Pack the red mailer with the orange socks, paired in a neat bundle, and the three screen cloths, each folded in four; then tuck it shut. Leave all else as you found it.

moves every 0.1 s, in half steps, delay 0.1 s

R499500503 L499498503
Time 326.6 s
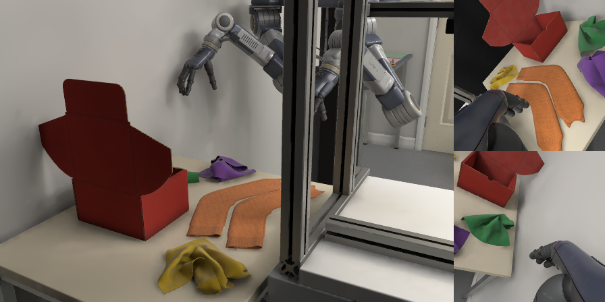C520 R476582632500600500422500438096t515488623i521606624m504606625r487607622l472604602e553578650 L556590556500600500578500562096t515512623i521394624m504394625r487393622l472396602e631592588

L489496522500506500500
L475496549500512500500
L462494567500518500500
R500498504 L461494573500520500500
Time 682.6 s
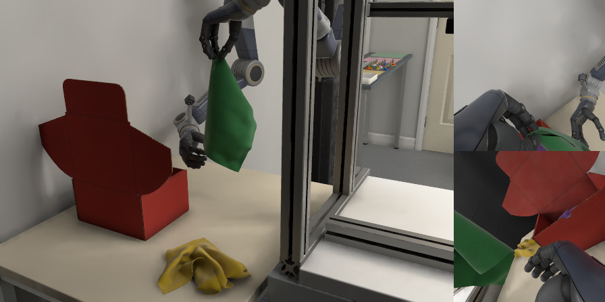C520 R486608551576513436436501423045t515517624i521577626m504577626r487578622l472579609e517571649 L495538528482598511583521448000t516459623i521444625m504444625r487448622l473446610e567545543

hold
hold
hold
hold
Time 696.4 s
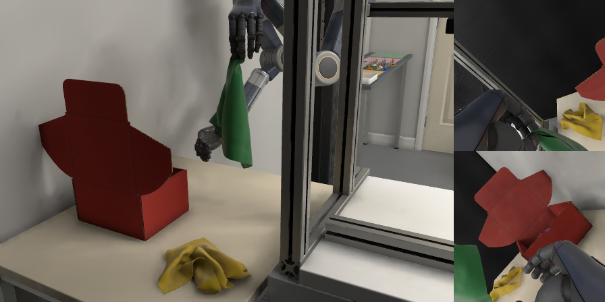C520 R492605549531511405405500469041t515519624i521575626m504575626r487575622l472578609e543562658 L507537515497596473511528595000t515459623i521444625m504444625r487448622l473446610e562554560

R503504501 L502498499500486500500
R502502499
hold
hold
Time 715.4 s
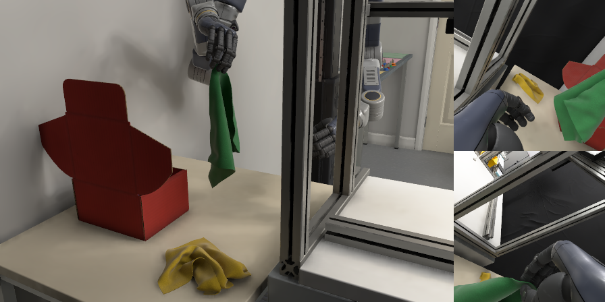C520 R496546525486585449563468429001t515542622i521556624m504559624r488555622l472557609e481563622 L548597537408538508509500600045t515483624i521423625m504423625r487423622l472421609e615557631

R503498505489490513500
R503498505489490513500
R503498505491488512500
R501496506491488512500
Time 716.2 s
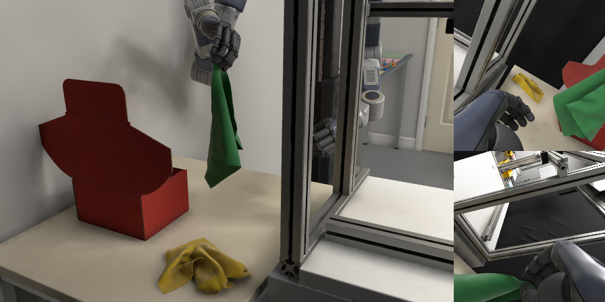C520 R496545526481573435579472445001t515542622i521556624m504559624r488555622l472557609e483565627 L548597537408538508509500600045t515483624i521423625m504423625r487423622l472421609e615557631

R503498505489488513500
R501498506489488513500
R501498506491490512500
R503498505491490512500
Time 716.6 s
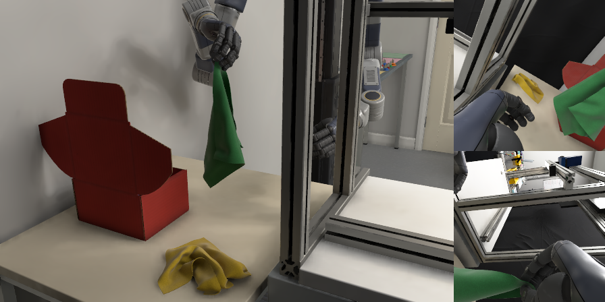C520 R496545526480566427586476455001t515542622i521556624m504559624r488555622l472557609e484566629 L548597537408538508509500600045t515483624i521423625m504423625r487423622l472421609e615557631

R501498506491488512500
R501496506491488512500
R500498504491490512500
R502498503493494508500
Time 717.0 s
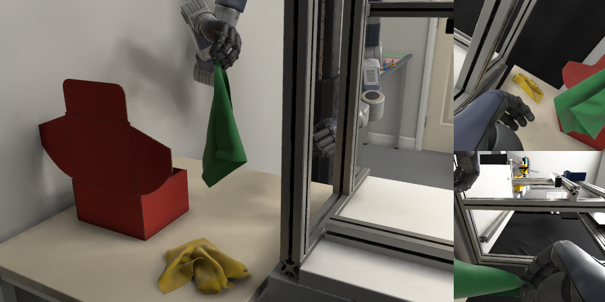C520 R496544527481559421591481464001t515542622i521556624m504559624r488555622l472557609e485567631 L548597537408538508509500600045t515483624i521423625m504423625r487423622l472421609e615557631

hold
hold
hold
hold
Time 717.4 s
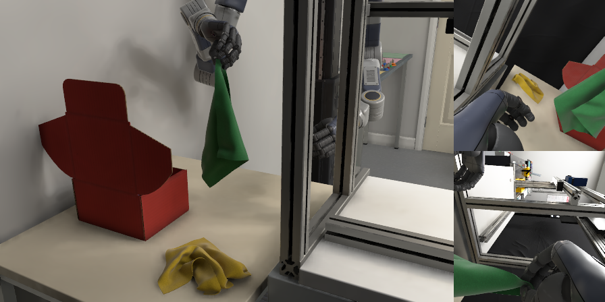C520 R496544527481557420592483466001t515542622i521556624m504559624r488555622l472557609e485567632 L548597537408538508509500600045t515483624i521423625m504423625r487423622l472421609e615557631

hold
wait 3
L493496492500506504500i500501500m500501500
L487492485501510506500r500501500l500501500
L482492480501512506500
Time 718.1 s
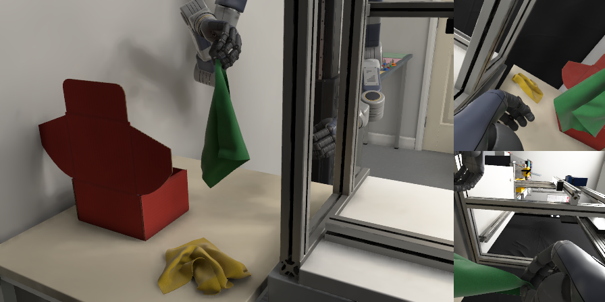C520 R496544527481557420592483466001t515542622i521556624m504559624r488555622l472557609e485567632 L548597537407537509510500599045t515483624i521423625m504423625r487423622l472421609e615558630

L482494480501512506500t500499500
L482492480501512506500
L482490480501512506500i500501500r500501500
L482492480501514506500m500501500
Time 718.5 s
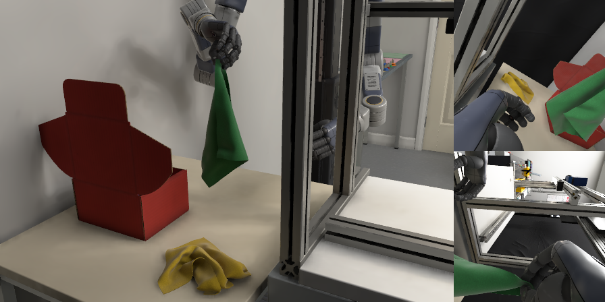C520 R496544527481557420592483466001t515542622i521556624m504559624r488555622l472557609e485567632 L543595532407532518519499598043t515483624i521424625m504424625r487423622l472422609e613563622

L482492480501512506500t500499500l500501500
L482492480501512506500
L482492480503512505500i500501500
L482492480503512505500
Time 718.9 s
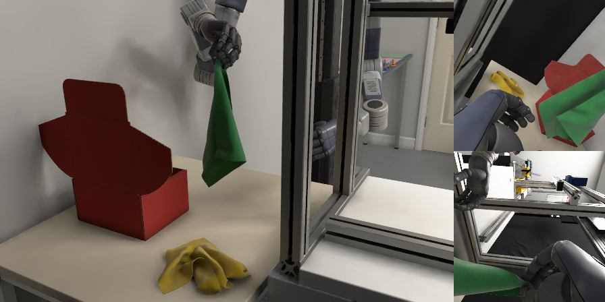C520 R496544527481557420592483466001t515542622i521556624m504559624r488555622l472557609e485567632 L539594528408527528529500596042t515482624i521425625m504425625r487424622l472422609e610567613

L482492480501512506500t500499500r500501500l500501500
L482490480501512506500m500501500
L483492482501512506500
L491494492
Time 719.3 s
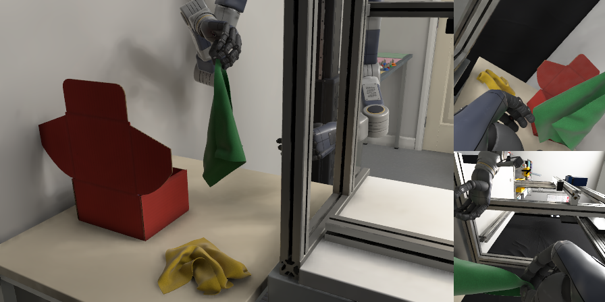C520 R496544527481557420592483466001t515542622i521556624m504559624r488555622l472557609e485567632 L535592524410522537538499593041t515481624i521426625m504425625r487425622l472423609e605570604

hold
L501498502
hold
hold
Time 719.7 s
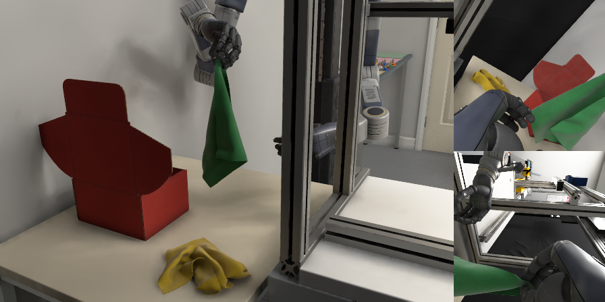C520 R496544527481557420592483466001t515542622i521556624m504559624r488555622l472557609e485567632 L534591522411521540540500591040t515481624i521426625m504426625r487425622l472423609e604571601

L501500502
hold
hold
hold
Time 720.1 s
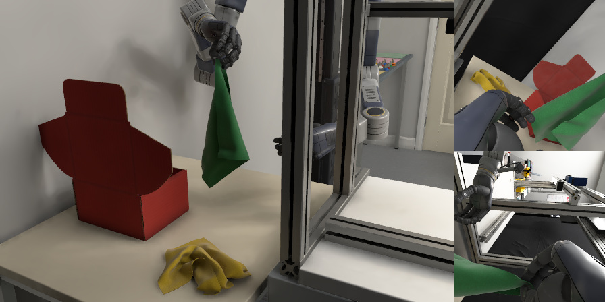C520 R496544527481557420592483466001t515542622i521556624m504559624r488555622l472557609e485567632 L534591522411521540540500591040t515481624i521426625m504426625r487425622l472423609e604571601

hold
hold
hold
hold
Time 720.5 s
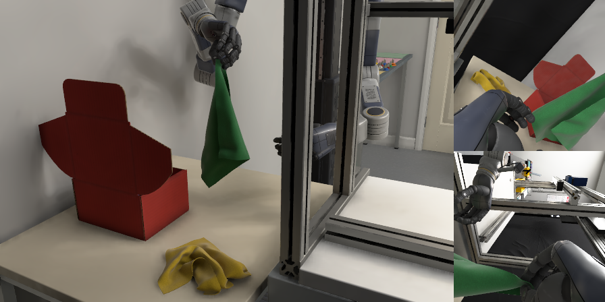C520 R496544527481557420592483466001t515542622i521556624m504559624r488555622l472557609e485567632 L534591522411521540540500592040t515481624i521426625m504426625r487425622l472423609e604571601

hold
hold
hold
hold
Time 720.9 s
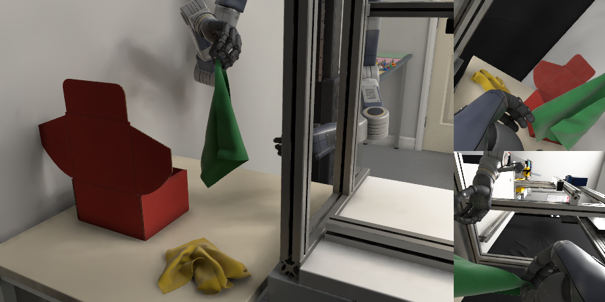C520 R496544527481557420592483466001t515542622i521556624m504559624r488555622l472557609e485567632 L534591522411521540540500592040t515481624i521426625m504426625r487425622l472423609e604571601

hold
hold
hold
hold
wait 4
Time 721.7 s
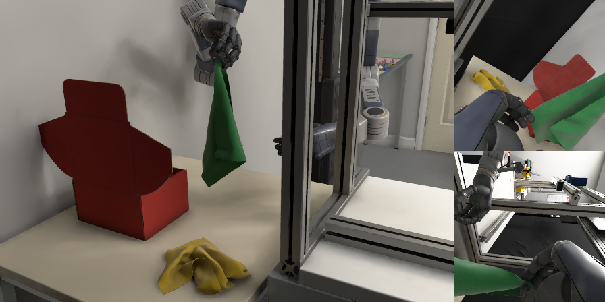C520 R496544527481557420592483466001t515542622i521556624m504559624r488555622l472557609e485567632 L534591522411521540540500592040t515481624i521426625m504426625r487425622l472423609e604571601

hold
hold
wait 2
L484502500
L469506497501500502500
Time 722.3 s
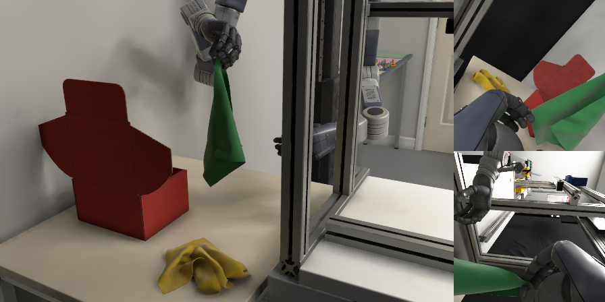C520 R496544527481557420592483466001t515542622i521556624m504559624r488555622l472557609e485567632 L534591522411521540540500592040t515481624i521426625m504426625r487425622l472423609e604571601

L461508497
L461510497501500502500
L461508497
L463508496499500503500
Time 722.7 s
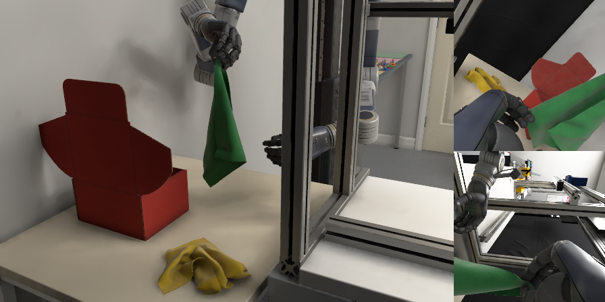C520 R496544527481557420592483466001t515542622i521556624m504559624r488555622l472557609e485567632 L526593521410520540541499591040t515481624i521426625m504426625r487425622l472423609e603571598

L463508496
L463508496501500502500
L463508496
L462508498
